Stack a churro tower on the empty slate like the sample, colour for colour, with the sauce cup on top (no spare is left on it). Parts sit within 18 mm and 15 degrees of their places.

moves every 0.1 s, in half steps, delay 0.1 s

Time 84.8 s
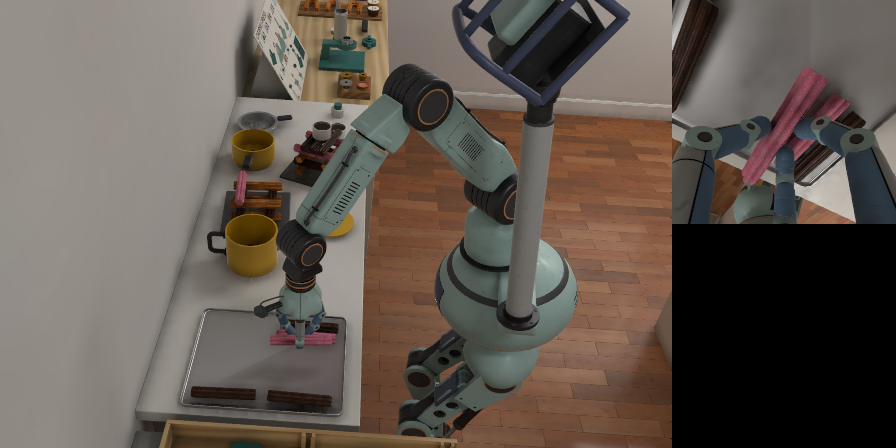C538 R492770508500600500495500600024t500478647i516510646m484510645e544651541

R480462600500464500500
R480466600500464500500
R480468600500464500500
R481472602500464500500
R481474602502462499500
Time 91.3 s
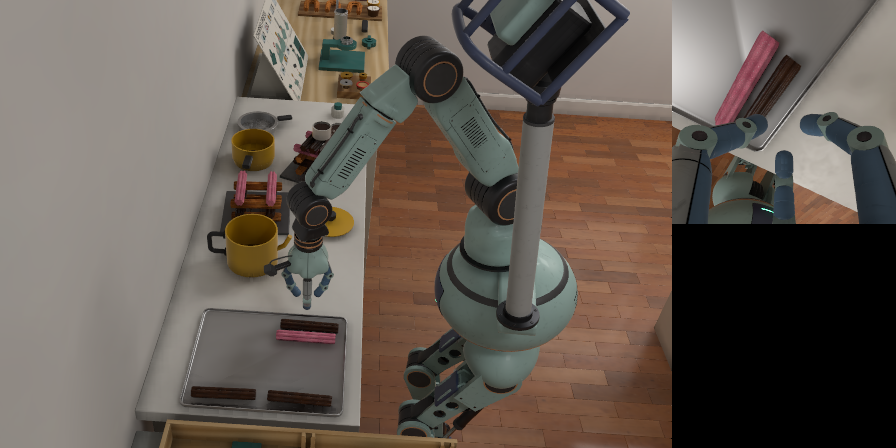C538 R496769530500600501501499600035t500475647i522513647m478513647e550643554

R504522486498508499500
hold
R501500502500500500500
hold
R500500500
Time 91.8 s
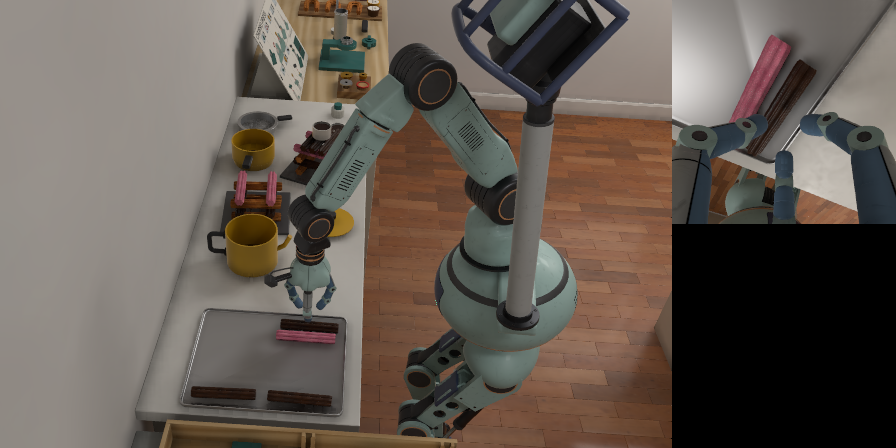C538 R497773527500600500506500600035t500475647i522513647m478513647e547645552

R500504500
R500524500500502500500
R502544499500506500500
R502548499
R502536499
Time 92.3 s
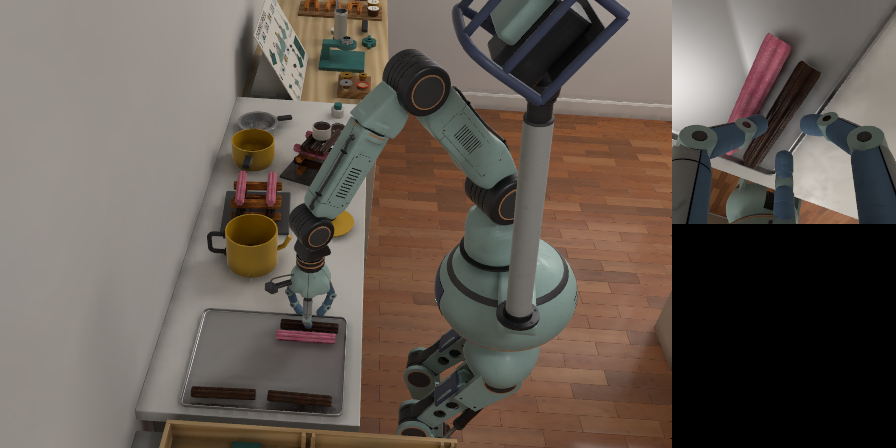C538 R497779527500600500509500600035t500475647i522513647m478513647e544648550

R501520502
hold
hold
Ri496497500m505497500
hold
Ri495497500m505497500
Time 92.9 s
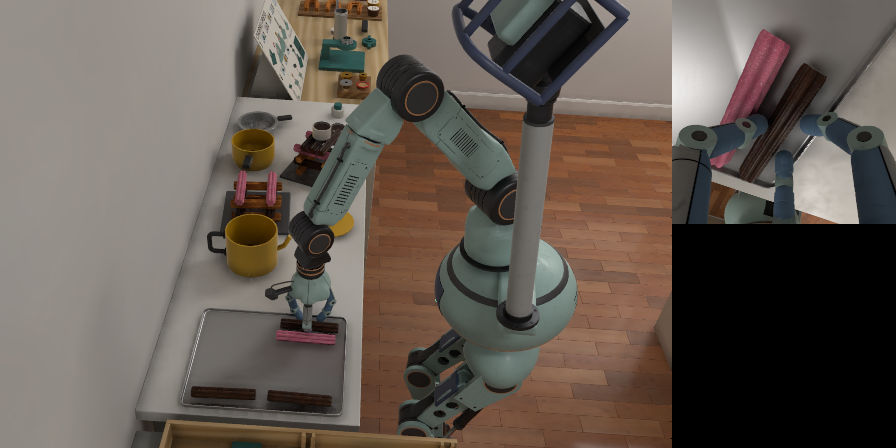C538 R497783527500600500509500600032t500474647i520511647m480512647e541650549

Rt500501500i499500499m502499499
Rt500504499i496498498m504497498
hold
Rt500504498i496498498m504498498
R500500500t500504499i497498499
R500494500
R500474500m502498499
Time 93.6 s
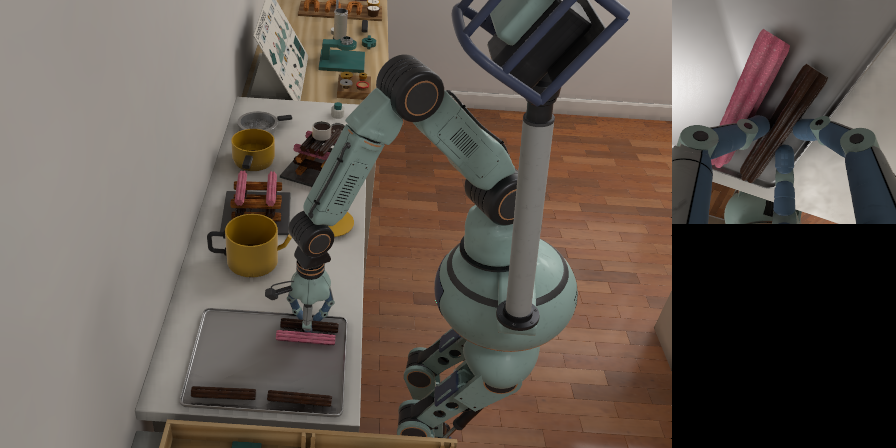C538 R497783527500600500509500600023t500477646i515509645m486509645e541650549

R499454502
R493436519
R486426538
R480430558500498500500
R475438575
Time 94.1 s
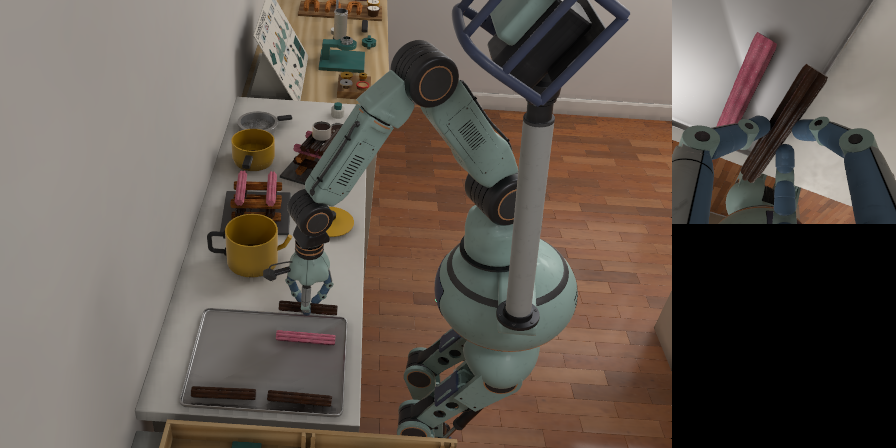C538 R496770531500600500509500600022t500477646i514509645m486509645e548644554

R471450584500498500500
R468458589
R469466591500498500500
R468470595502496499500
R468474595502496499500
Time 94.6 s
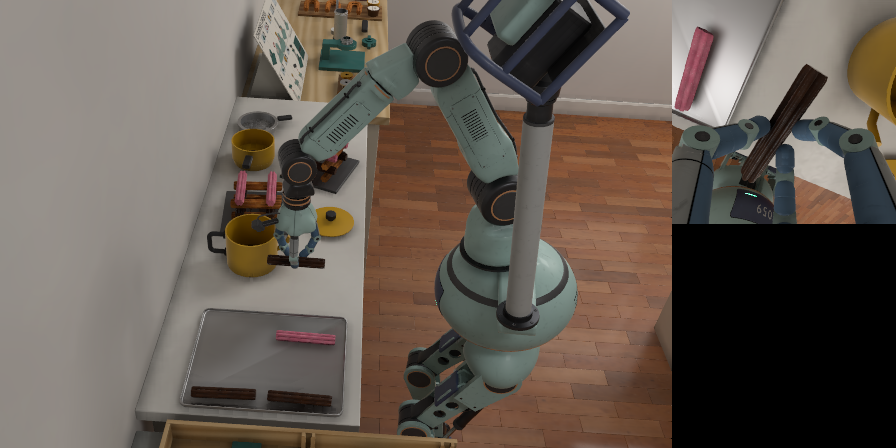C538 R488756554500600499507501600022t500477646i514509645m486509645e554639565

R467476598
R467480598500498500500
R467482598
R467486598502496501500
R469490597502496501500
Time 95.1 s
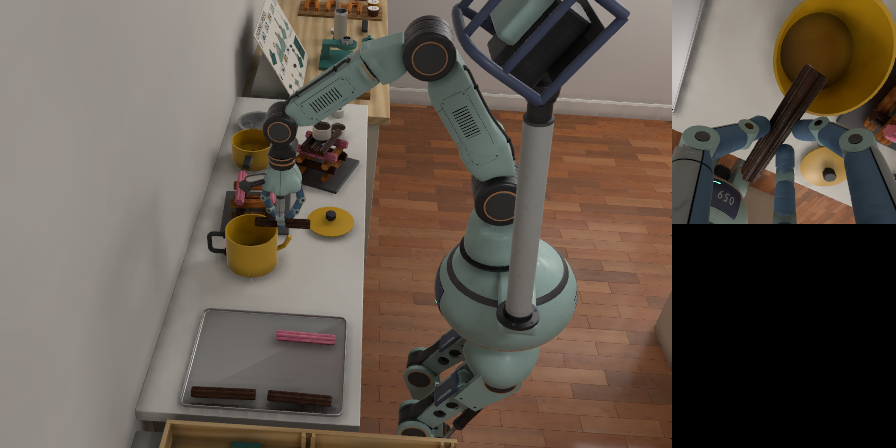C538 R479750580500600499505501600022t500477646i514509645m486509645e551641574

R469490597
R467494598500498500500
R468496600
R468500600502496501500
R469504597502496501500
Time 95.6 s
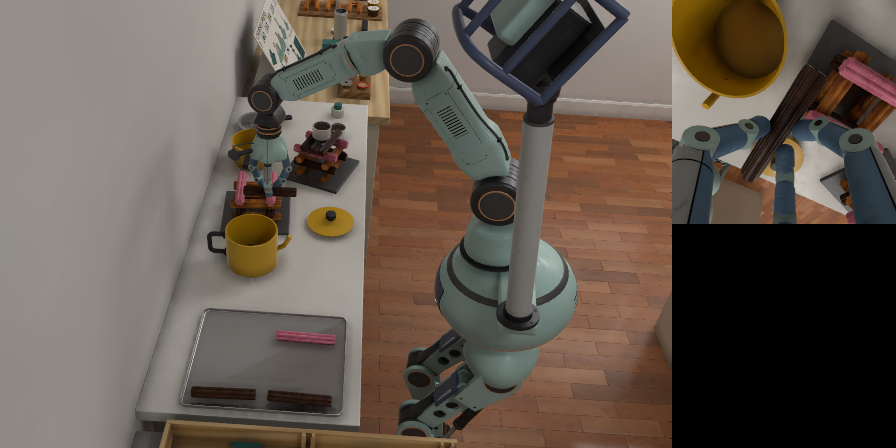C538 R470747610500600499502501600022t500477646i514509645m486509645e542650586

R469508597
R470514593501498502500
R472520582
R479524563502498499500
R486524542502498499500
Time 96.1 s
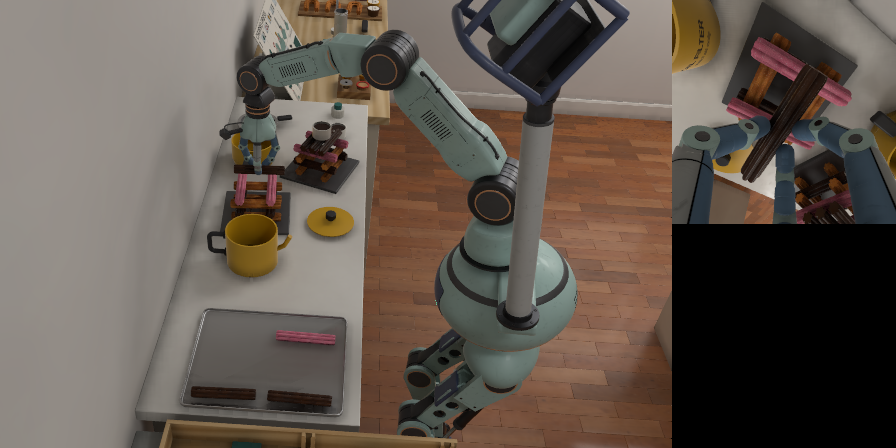C538 R462751634500600499499501600022t500477646i514509645m486509645e534663599

R492514521
hold
hold
hold
R501516502500502500500
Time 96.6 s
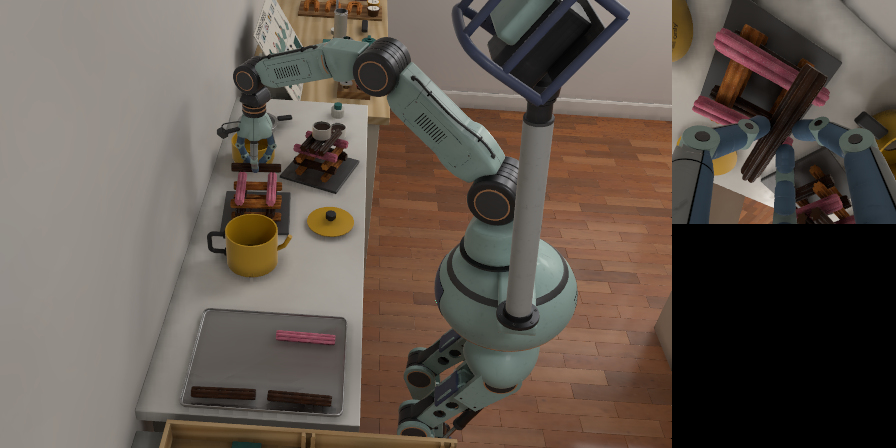C538 R460753638500600500498500600022t500477646i514509645m486509645e532665600

R501532502500504500500
R500532500
R500522500t500504499
R500512500t500502499i501500500m499499500
R500506500t500499500i504502501m495502501
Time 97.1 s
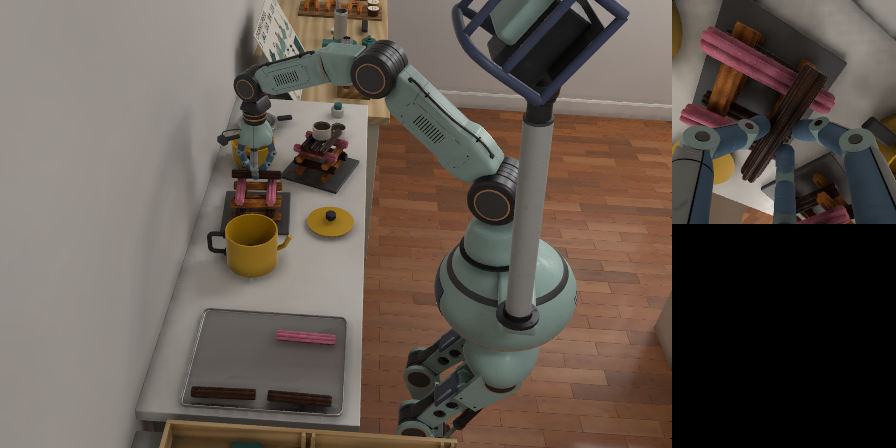C538 R460759639500600500500500600021t500477646i514509645m486509645e531667601

Rt500498500i507503501m492503501
Rt500498500i507503501m492503501
Rt500498500m494502501
R500496500m498501501
R501476496
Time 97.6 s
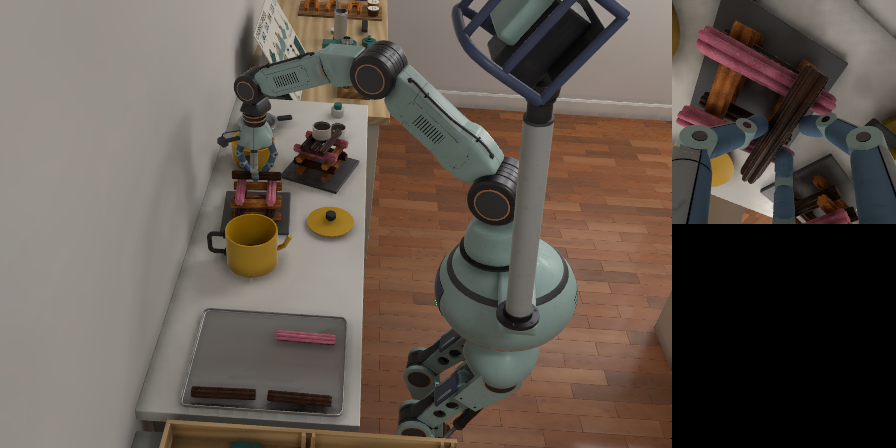C538 R460760638500600500500500600034t500475646i521512646m478512646e531667601

R500458485t500498500i502501500m499501500
R498458452
R496470418
R493482395
R494490391
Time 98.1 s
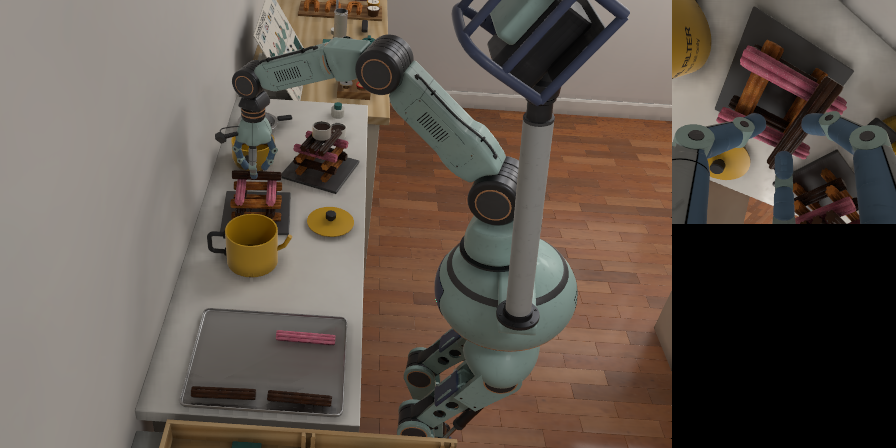C538 R460752629500600500500500600038t500473646i523514646m477513646e534661595

R495498389
R495502389498502501500
R495504389
R495504389
R495506389499500498500
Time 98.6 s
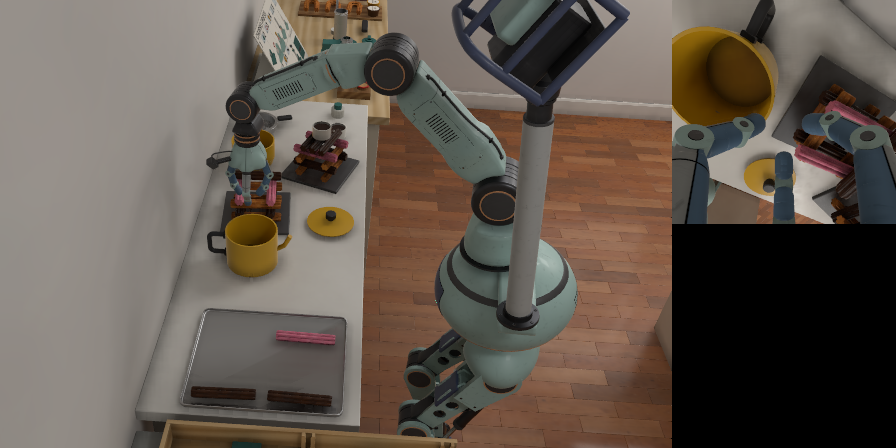C538 R459751598499600500501500600038t500473646i524514646m477513646e536654581

R495508389
R494510389
R494510389
R496512390
R495514389
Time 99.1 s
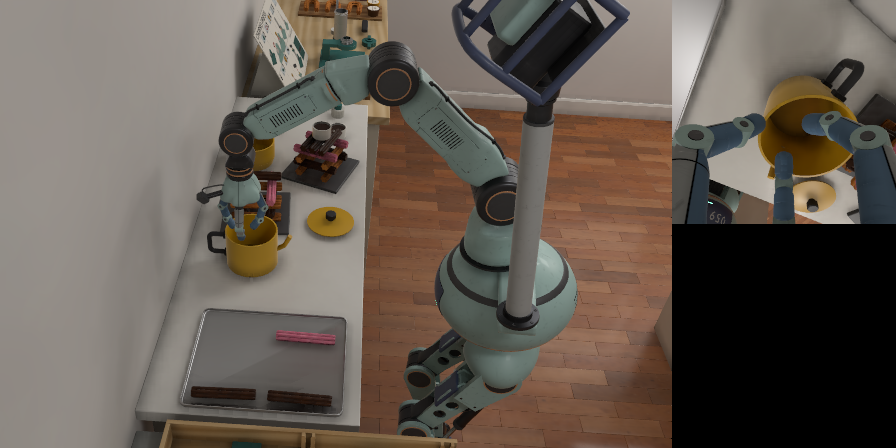C538 R457753568500600500501500600038t500473646i524514646m477513646e535654569

R496514390
R496516390500502500500
R497516392
R497516392
R496518390
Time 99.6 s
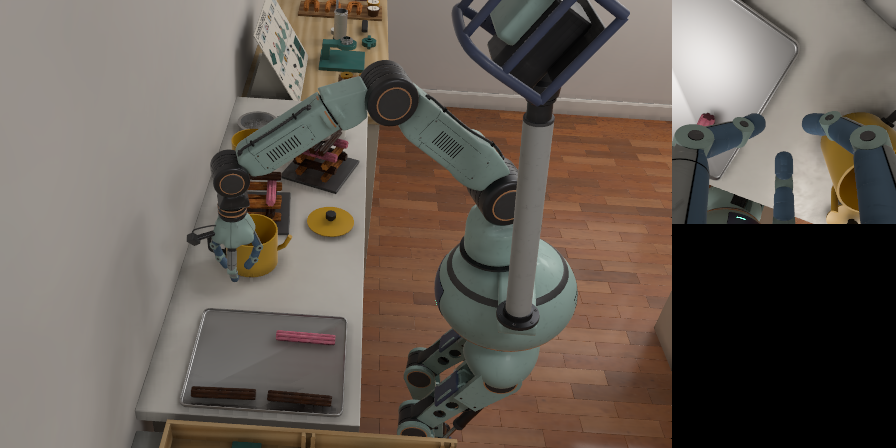C538 R456757538500600501502499600038t500473646i524514646m477513646e531658556

R495520393
R495522393
R496524390
R496526390
R497526394
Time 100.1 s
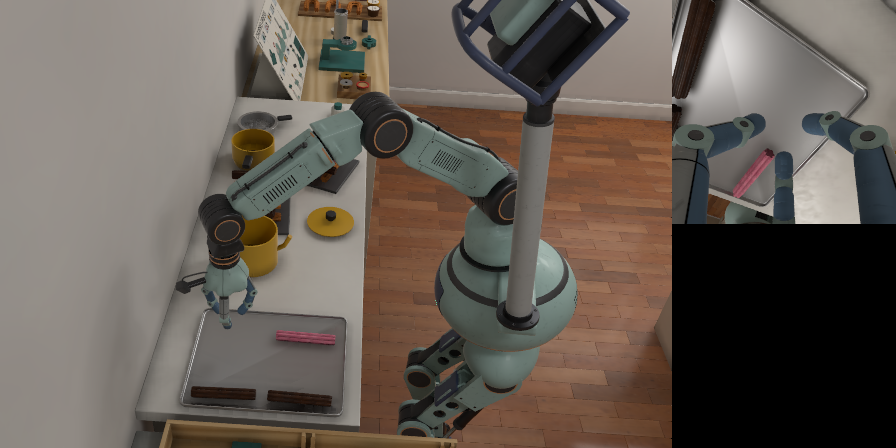C538 R455763508500600500502500600038t500472646i524514646m477513646e527668541

R496530399
R496532409
R497530430
R499526450
R498516473
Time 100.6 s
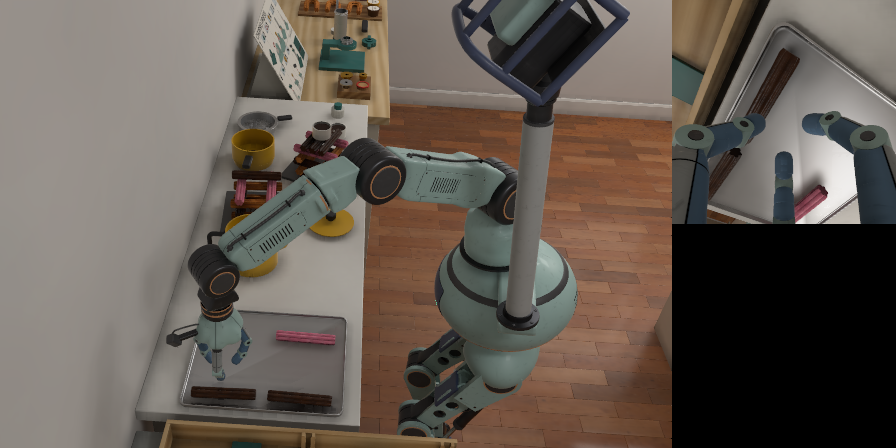C538 R454770483500600500502500600038t500472646i524514646m477513646e524684526

hold
hold
hold
R500522500500502500500
R501544502
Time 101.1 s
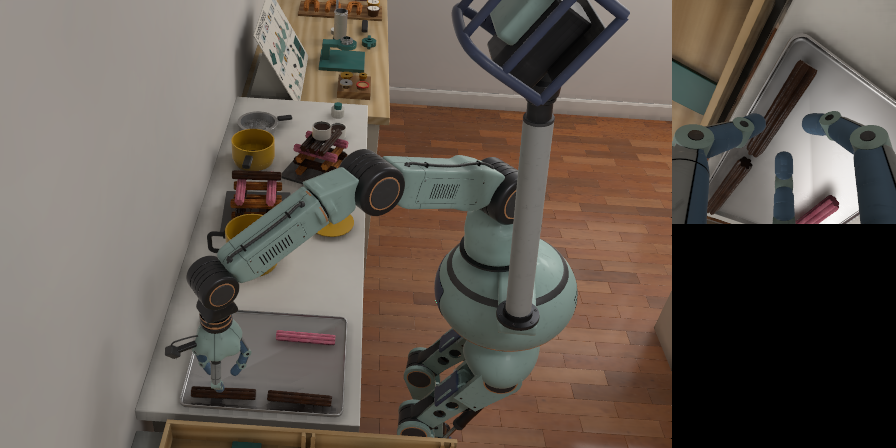C538 R454773480500600500502500600038t500472646i524514646m477513646e524687524

R501546502500502500500
R500534500
R502518499
hold
R500500500
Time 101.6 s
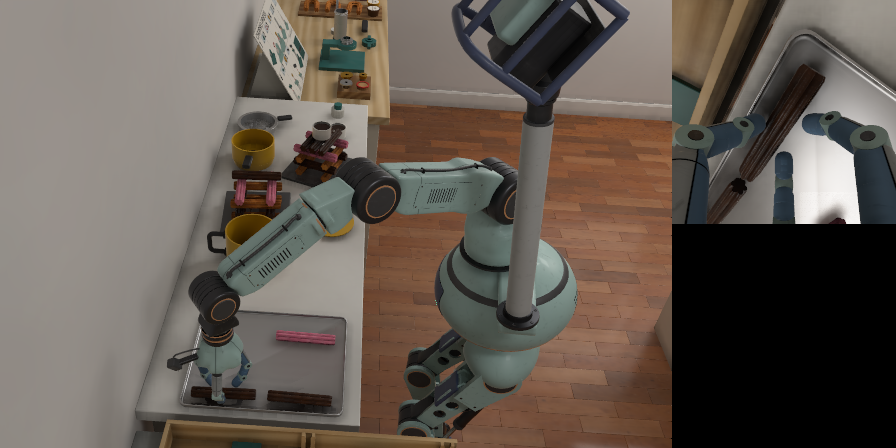C538 R454782480500600500504500600038t500472646i524514646m477513646e523691524

Rt500505500i495497500m505497500
Rt500503500i499499500m501499500
Rt500504499i495497498m505497498
Rt500504499i495497498m505497498
hold
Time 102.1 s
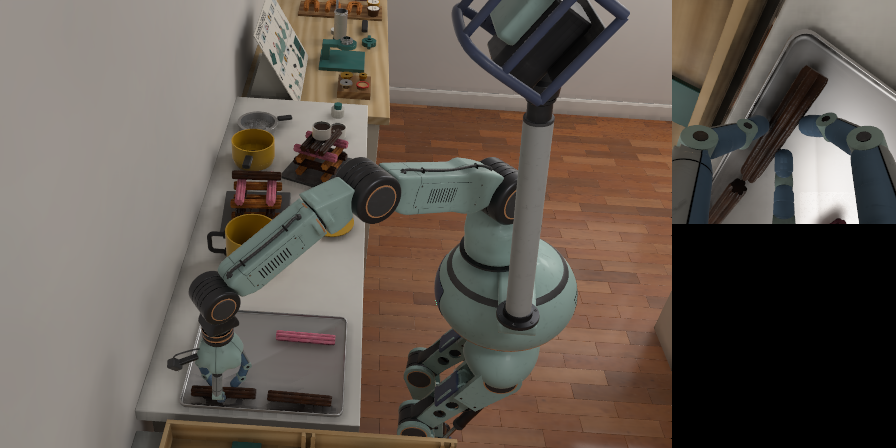C538 R454782480500600500504500600030t500476646i520511645m481511646e523691524

Rt500498501i499499502m502499502
Ri499499502
Ri498499501m502498501
Rt500501500m501499500
Rt500505499i496497498m505497498
Ri496497498
R500498500t500505499i496497498m505497498
R500494500
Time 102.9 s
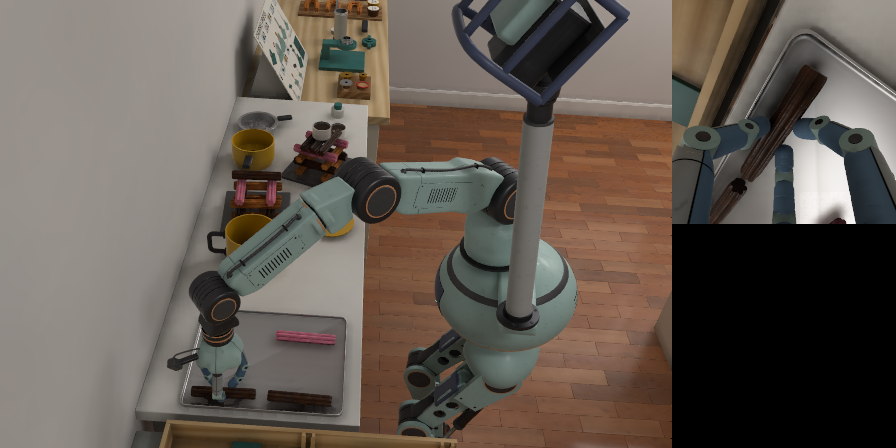C538 R454782480500600500504500600022t500477647i515509646m485509646e523691524

R499476504i497498498m504497498
R500460513
R501454544502500499500t500504498i497498499
R504458576504500499500
R504462595504498499500
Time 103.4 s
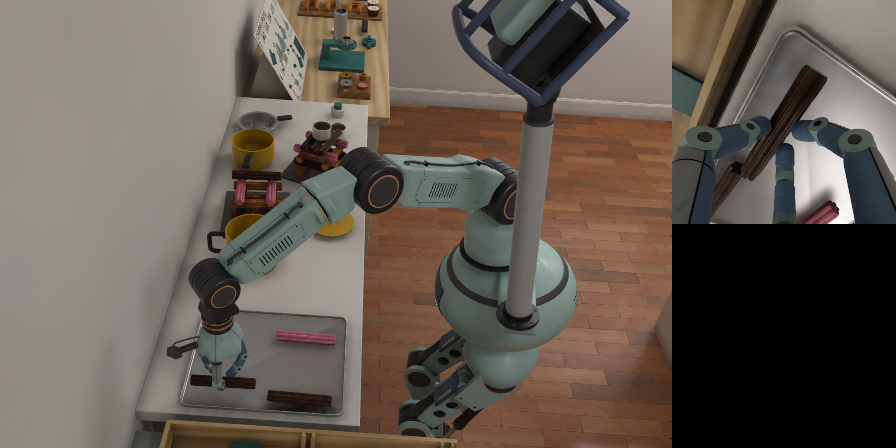C538 R454774486500600501504499600020t500478647i513509645m487509646e524681529

R503464599504498501500
R503468599504500501500
R504468601506500498500
R505470601506498498500
R504470603506498500500
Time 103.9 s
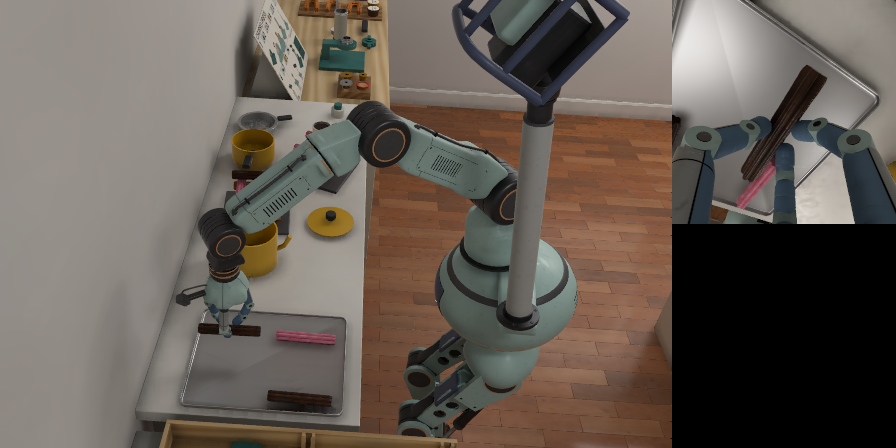C538 R455765511500600504503496600020t500478646i513509645m487509646e527669541

R504472603
R504472603504500499500
R504474601506500498500
R504476601506500500500
R504476603506498500500
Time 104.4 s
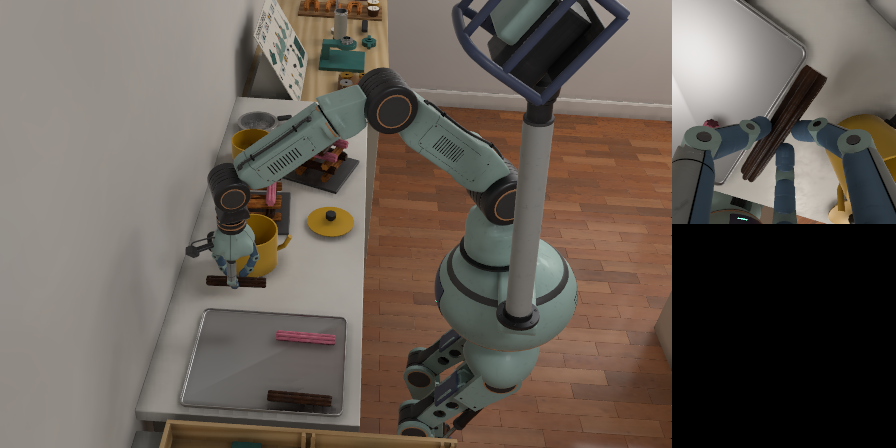C538 R456758539500600508502492600020t500478646i513509645m487509646e531659554

R504476603506498500500
R504478603
R505480605506500498500
R504480601
R504482601506498500500
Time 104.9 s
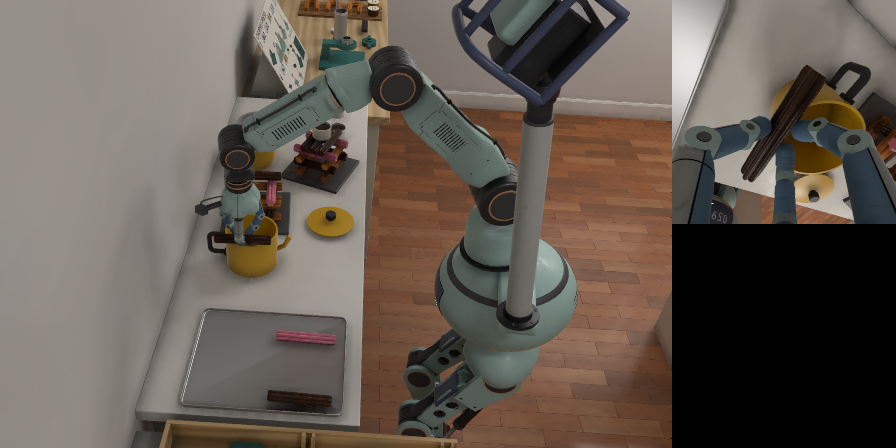C538 R458752568500599513501487599020t500478646i513509645m487509646e535653566

R505482605506498500500
R505484607506500500500
R504488603506500500500
R504490603
R505494605504498501500
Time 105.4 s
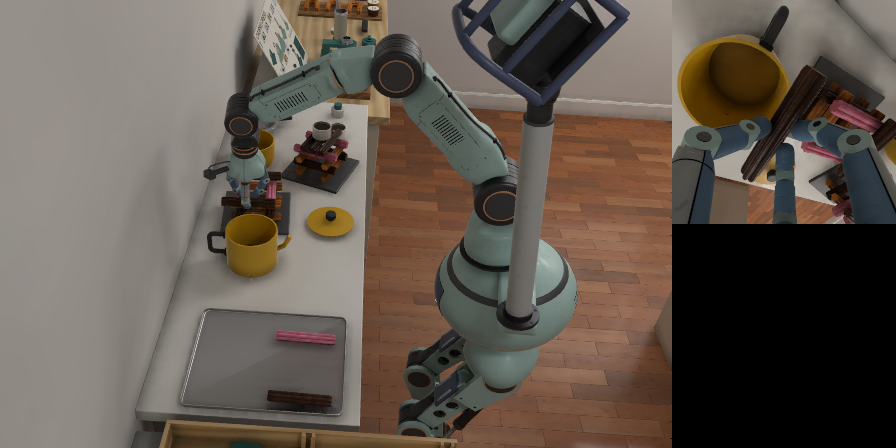C538 R459747596500599517500483599020t500478646i513509645m487509646e537652576

R505498607506498500500
R505506599
R504516589506500500500
R503524566
R503528543
